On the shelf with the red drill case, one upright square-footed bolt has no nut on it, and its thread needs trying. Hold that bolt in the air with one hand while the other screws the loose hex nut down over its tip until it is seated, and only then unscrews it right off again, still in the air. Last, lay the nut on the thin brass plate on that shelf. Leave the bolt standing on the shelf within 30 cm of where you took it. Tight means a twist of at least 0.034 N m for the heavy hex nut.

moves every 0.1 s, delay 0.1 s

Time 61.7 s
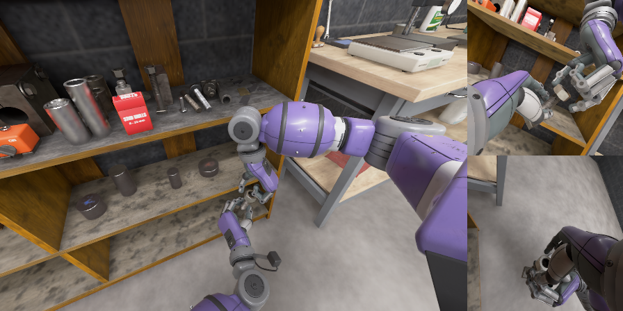C542 R513614333464593496589533467032t515514624i515580626m506543574r490540566e576555318 L507626331536533587581534453012t516468624i524441625m506441625r490457556e462602225 E464542

R500499500521445502500 Lt503475491i498511496m499510495
R500500500521445502500
R500500500517456502500
R500499499509477501500
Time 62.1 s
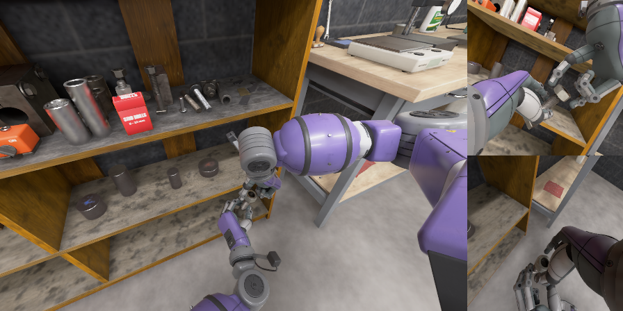C542 R513614333464593496576532557032t515514624i515580626m506543574r490540566e584551315 L507626332536533587581534453012t516468624i524441625m506441625r490457556e462602225 E464542

hold
hold
hold
R500500501t500505500i500495500
hold
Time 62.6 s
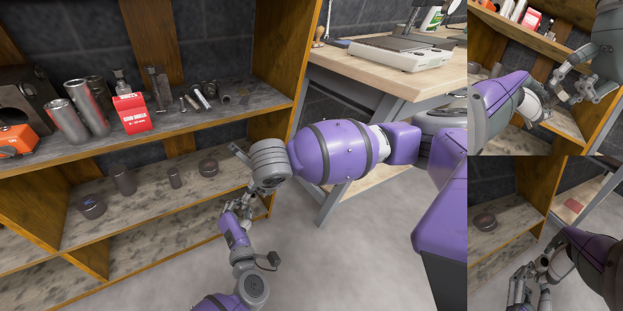C542 R513614333464593496562527573032t515514624i515580626m506543574r490540566e588549314 L507626332536533587581534453012t515468624i524441625m506441625r490457556e462602225 E464542

R500500501t500505500i500494500
Rt500504500i500493500
Rt500504500i500493500
Rt500504500i500493500
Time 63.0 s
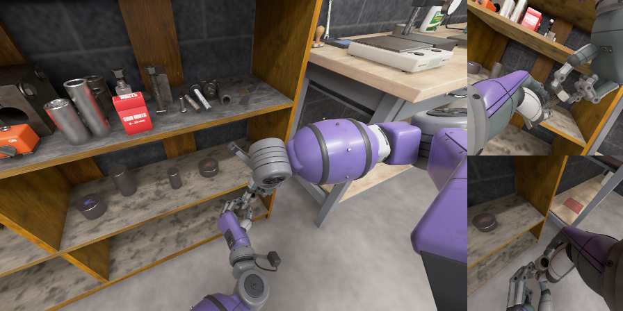C542 R513614333464593496562527573023t515520625i515573626m506543574r490540566e588549314 L507626332536533587581534453012t515468624i524441625m506441625r490457556e462602225 E464542

Rt500504500i500493500
Rt499500500i500493500
Rt500504499i500495498
Rt501509498i501492497m500500498r500500498
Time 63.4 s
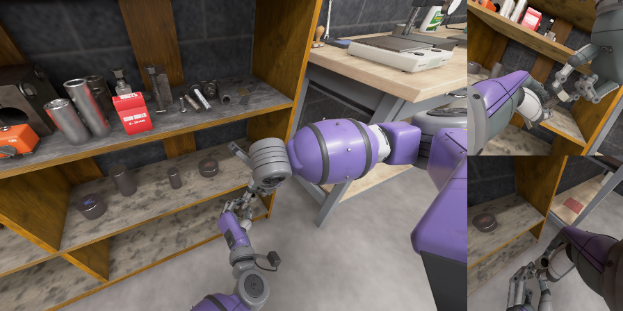C542 R513614333464593496562527573018t515522625i515567627m506543574r490540566e588549314 L507626332536533587581534453012t515468624i524441625m506441624r490457556e462602225 E464542

Rt501515497i501489496m500500497r500500497
Rt501513497i502489497
Rt501513497i502488497m500500497r500500497
Rm500500497r500500497
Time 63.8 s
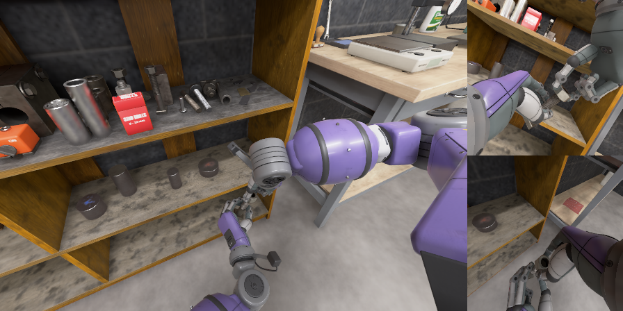C542 R513614333464593496562527573017t515523624i515566625m506544572r490540563e588549314 L507626332536533587581534453012t515468624i524441625m506441624r490457556e462602225 E464542

Rm500500497
Rm500500497r500500497
R501500500496512500500
R501500500488532499500t500511498m500500497r500501497
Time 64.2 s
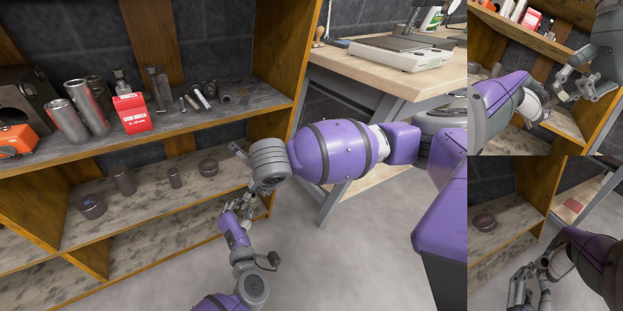C542 R513614333464593496562527573016t515523624i515566626m507544568r490540560e588549314 L507626332536533587581534453012t515468624i524441625m506441624r490457556e462602225 E464542

R500501500481548498500
R500500499479554497500m500500497r500501498e474510512
R500500499478556497500
R500500499479555498500
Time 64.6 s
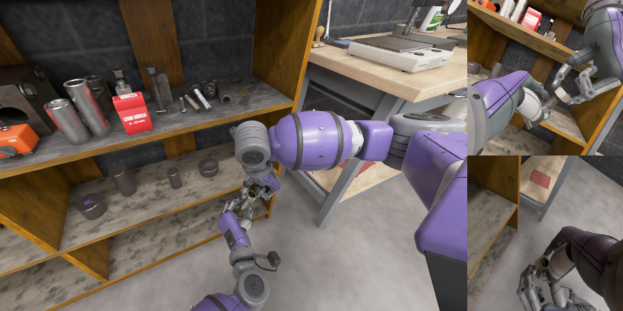C542 R513614333464593496591536520017t515523624i515566626m507544565r490541557e579553317 L507626332536533587581534453012t515468624i524441625m506441624r490457556e463602225 E464542

R500500499479555498500t501512498m500501498r500501499
R500500499479554498500
R499500499479553498500
R499500499479555498500
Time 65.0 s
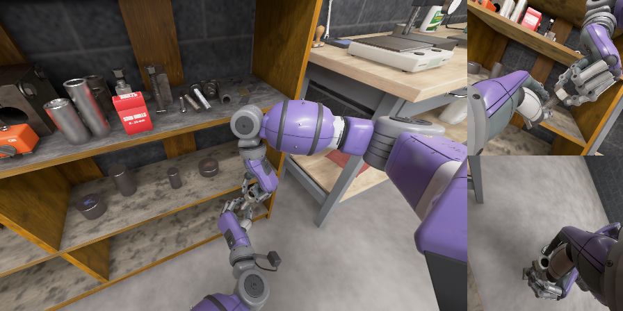C542 R513614332464593496576527440017t515523624i515566626m507545563r490542556e575556318 L507626331536533587581534453012t515468624i524441625m506441624r490457556e462602225 E464542

R500500500479555498500
R500500500479555498500e521496490
R500500500479554498500
R499499500479555498500
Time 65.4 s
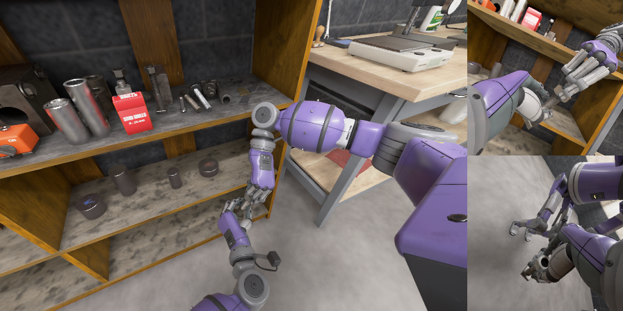C542 R512614332464593496510500401017t515523624i515566626m507545562r490543556e580557315 L507626332536533587581534453012t515468624i524441625m506441624r490457556e462602225 E464542

R499500500479554499500
R500500500479555499500
R500500500479555498500
R500500500479555498500
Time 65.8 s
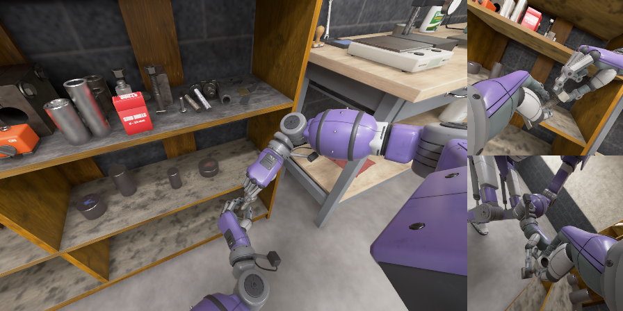C542 R512614332464593496438472427017t515523624i515566626m507545562r490543556e593552309 L507626332536533587581534453012t515468624i524441625m506441624r490457556e462602225 E464542

R499500500480554498500
R499500499480554498500
R500500499484543499500
R501501499492522499500
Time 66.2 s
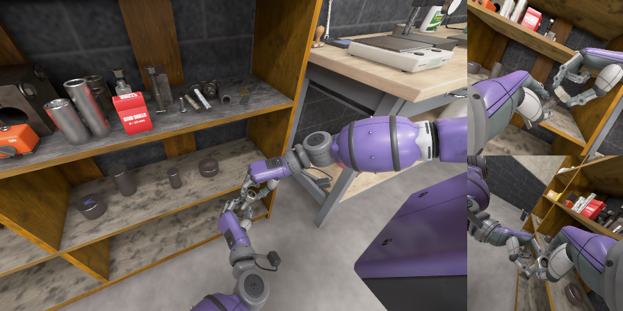C542 R512614333464593496407464502017t515523624i515566626m507545562r490543556e603539303 L507626332536533587581534453012t516468624i524441625m506441624r490457556e462602225 E464542

hold
hold
R500500499
Lt503474490m500509497
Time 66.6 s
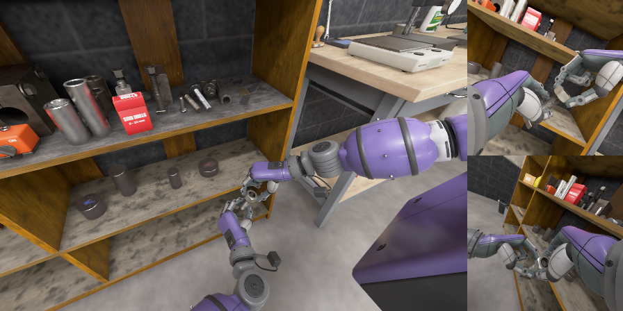C542 R512614333464593496409466523017t515523624i515566626m507545562r490543556e604535302 L507626331536533587581535453012t515468624i524441625m506441624r490457556e462602225 E464542

hold
Rt501506499i501494499
Rt499500500i500499500
Rt500499500i500501500
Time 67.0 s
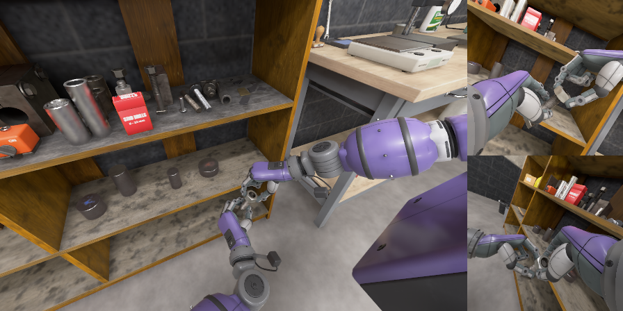C542 R512614333464593496409465522017t515523625i515566626m507545562r490543556e604535302 L507626332536533587581534453012t515468624i524441625m506441625r490457556e462602225 E464542

Rt500498500i500501500
Rt500498500i500502500 Lt504475490m499510495
Rt500497500i500503500
Rt500493500i500510500m500499504r500499504
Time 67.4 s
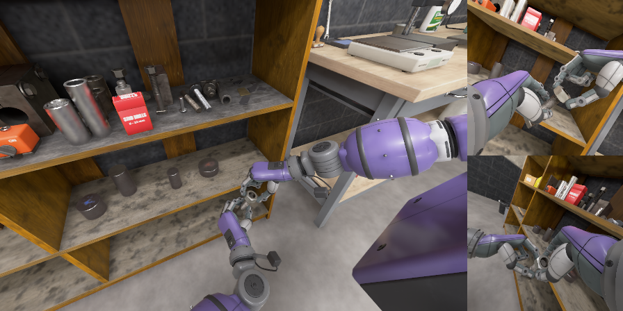C542 R512614333464593496409465522021t515521625i515568626m507545562r490543556e604535302 L507626332536533587581534453012t515468624i524441625m506440625r490457556e462602225 E464542

Rt500493500i500511500m500499506r500499505
Rt500496500m500500507r500499505
Rm500500506r500499506
Rm500500506r500499505
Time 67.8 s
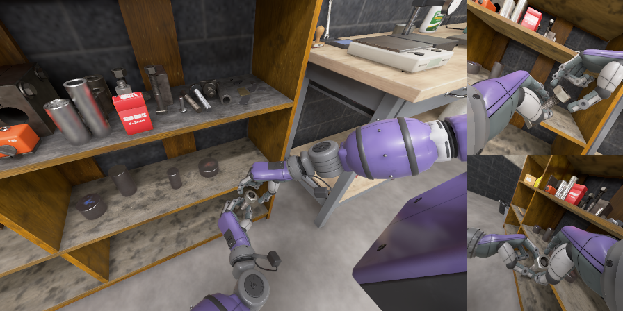C542 R512614333464593496409465522032t515514625i515579626m507544568r490541561e604535302 L507626332536533587581534453012t515468624i524441625m506441625r490457556e462602225 E464542

hold
hold
Rr500500501
R500500499504488501500
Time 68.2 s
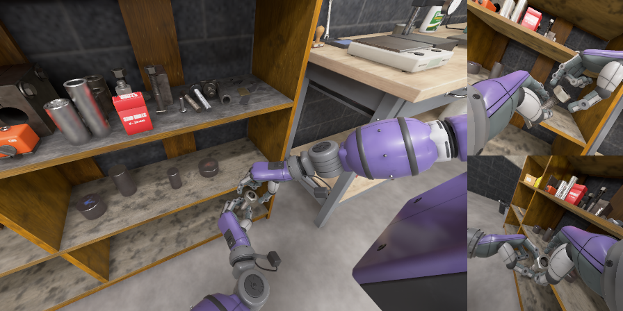C542 R512614333464593496409465522033t515514625i515580626m507544574r490540565e604535302 L507626331536533587581534453012t515468624i524441625m506441625r490457556e462602225 E464542

R500500499512468502500
R501500500519452502500
R501500500522445502500e480534514
R501500500522444501500
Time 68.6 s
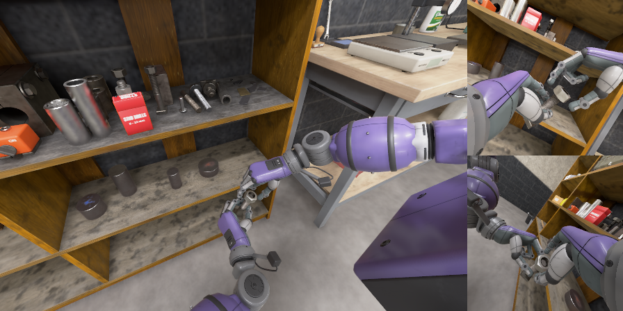C542 R512614333463593497411464472033t515514625i515580626m507544574r490540566e602542303 L507626331536533587581534453012t515468624i524441625m506441625r490457556e462602225 E464542

R500500500522444501500
R501500500521445501500
R500500500521445502500
R500500501521445502500
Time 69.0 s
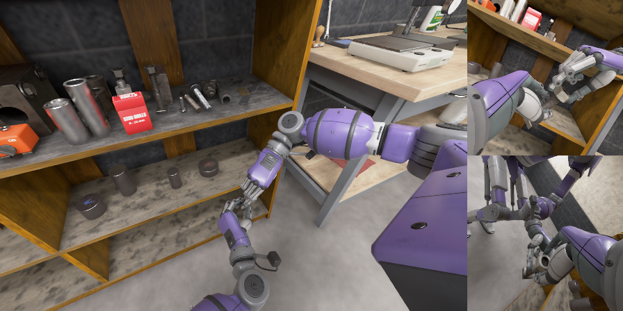C542 R512614332463593496462481410033t515514625i515580626m507544574r490540566e590554310 L507626331536533587581534453012t515468624i524441625m506441625r490457556e462602225 E464542

R500500501521445502500
R500499500522444501500
R500499500522445502500e481497511
R499499500522444502500
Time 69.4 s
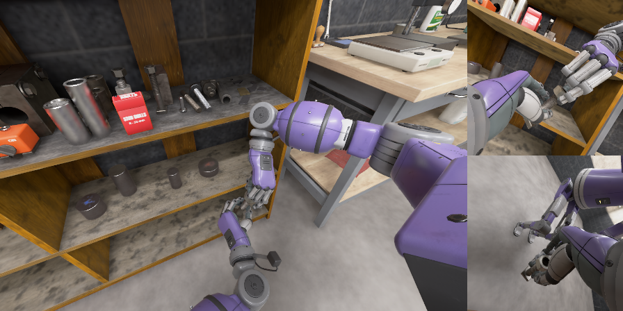C542 R513614332464593496537510408033t515514625i515580626m507544574r490540566e578558316 L507626331536533587581534453012t515468624i524441625m506441625r490457556e462602225 E464542

R499499500522444502500
R500500499522445502500
R500500500521446502500
R500500500521445501500
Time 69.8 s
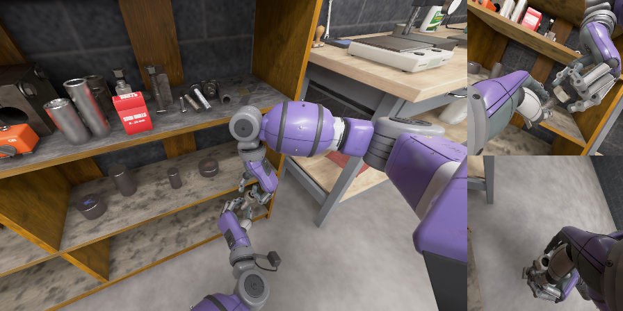C542 R513614333463593496585532458033t515514625i515580626m507544574r490540566e575556318 L507626331536533587581534453012t515468624i524441625m506441625r490457556e462602225 E464542

R500500500521446502500
R500500500522445502500
R500500500521446502500
R500499500517457502500
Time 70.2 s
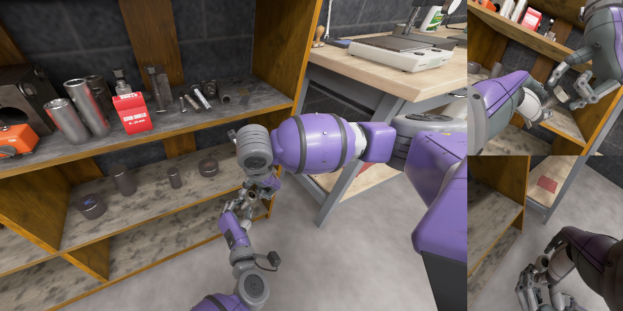C542 R513614333464593496585535540033t515514625i515580626m507544574r490540566e581553316 L507626331536533587581534453012t515468624i524441625m506441625r490457556e462602225 E464542

R500499500509478501500
hold
R499500500500500500500
R500500500
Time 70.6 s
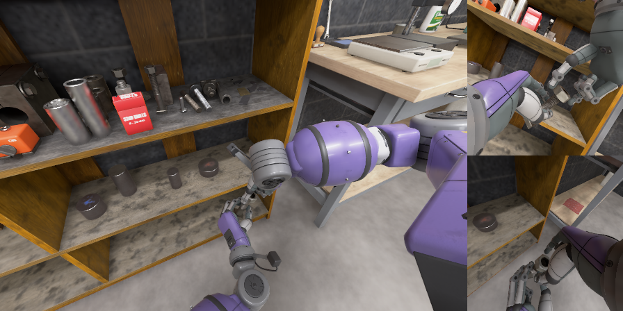C542 R512614333464593496562527574033t515514625i515580626m507544574r490540566e588550313 L507626331536533587581534453012t515468624i524441625m506441625r490457556e462602225 E464542

hold
Rt500505500i500495500
R501500501
Rt500505500i500494500 Lt505474489
Rt500505500i500493500
Rt500505500i500493500
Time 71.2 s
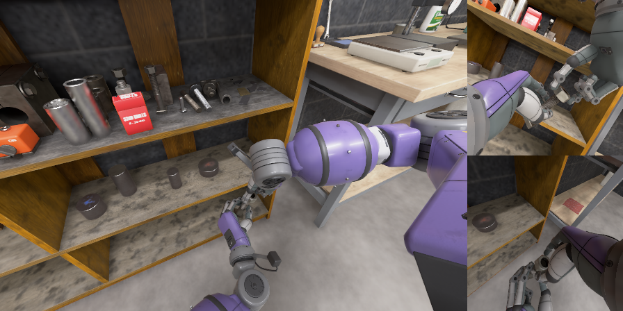C542 R513614333464593496562527573025t515519625i515574626m507544574r490540566e588550313 L507626331536533587581534453012t515468624i524441625m506441625r490457556e462602225 E464542

Rt500504500i500493500
Rt500505500i500492500
Rt499500499i500492499
Rt500504499i500495499
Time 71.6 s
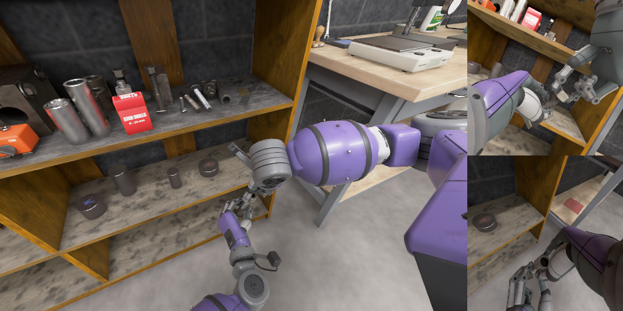C542 R513614333464593496562527573018t515522625i515567626m507544574r490540566e588550313 L507626331536533587581534453012t516468624i524441625m506441625r490457556e462602225 E464542

Rt500509498i501493497m500500499r500500498
Rt501515497i502490497m500500497r500500497
Ri502489497
R500500500m500500497r500500497
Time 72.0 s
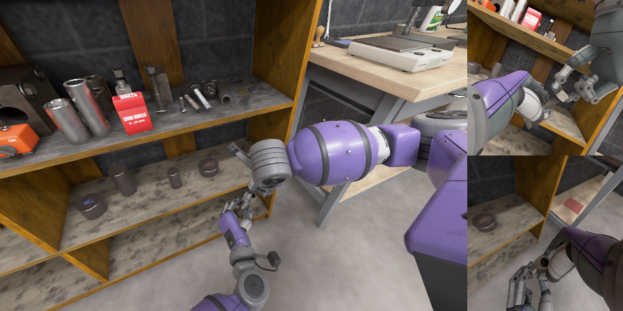C542 R513614333464593496562527573017t515523624i515566626m507544572r490540564e588550313 L507626331536533587581534453012t516468624i524441625m506441625r490457556e462602225 E464542

Ri502488497m500500497r500500497
Rm500500497
Rm500500497r500500497
R500500500495512500500e493500505
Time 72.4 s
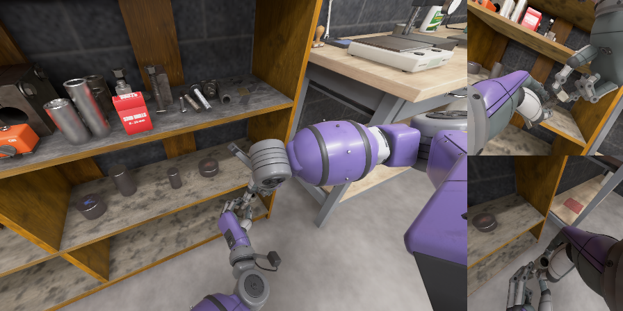C542 R513614333464593496562527573017t515523624i516566626m507544569r490540561e588550313 L507626331536533587581534453012t516468624i524441625m506441625r490457556e462602225 E464542

R500500500487532499500m500500497r500501497
R500500500481548498500
R500501499479554498500i501488497m500500497r500501498 Lt503475489i497513495
R500500499479556497500
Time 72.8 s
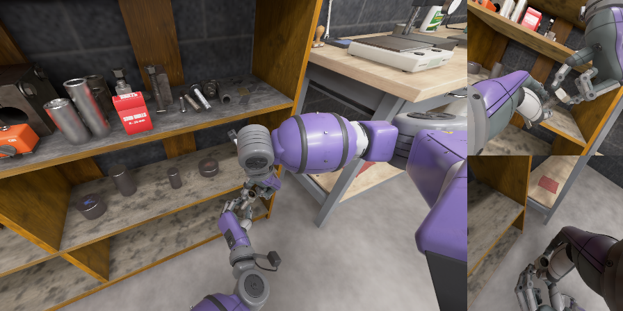C542 R513614333463593496588536530017t515523624i516566626m507544565r490541557e582552316 L507626331536533587581534453012t516468624i524441625m506441625r490457556e463602225 E464542

R500500499479555497500
R500500499478556498500t502512498m500501498r500501499
R500500499478554498500e497503500
R500500499479554498500
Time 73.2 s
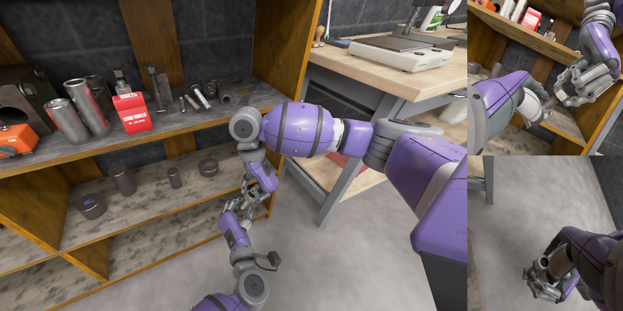C542 R513614332464593496581529449017t515523624i515566626m507545563r490542556e575557318 L507626332536533587581534453012t515468623i523441625m505440625r490457556e463602225 E464542

R499499500479555498500
R500500500479554498500
R500500501479555498500
R500500500479555498500
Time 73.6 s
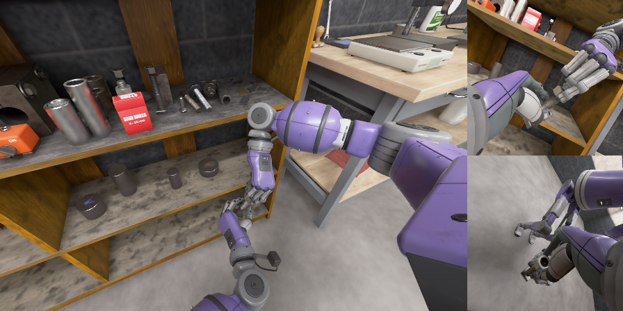C542 R512614332464593495520503402017t515523624i515566626m507545562r490543556e578558316 L507626332536533587581534453012t515468623i523441625m505440625r490457556e463602225 E464542

R500500500479555498500
R501500500479556498500
R501500501479555498500
R500500501479555498500
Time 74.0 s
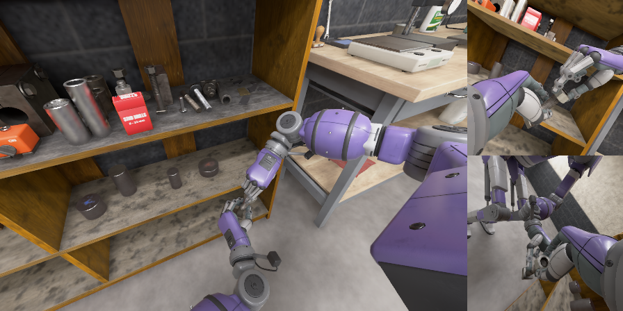C542 R512614332464593496446475420017t516523625i515566626m507545562r490543556e589555310 L507626332536533587581535453012t515468623i523441625m505441625r490457556e462602225 E464542

R500500500479555498500 Lt504475490i499512496
R500500500480555498500
R500500500480555498500
R501501500484543498500
